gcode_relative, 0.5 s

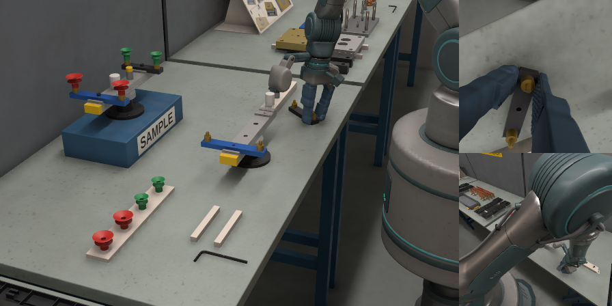R 419 -260 13, 8 9 -99, 64 76 12, 23. Base. Camera 52 1275 744, 32 -82 -47, -93 -35 -1

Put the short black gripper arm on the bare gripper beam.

G91 G1 X0.1 Y-0.1 Z18.5 A0.0 B0.0 C0.0 S0.1
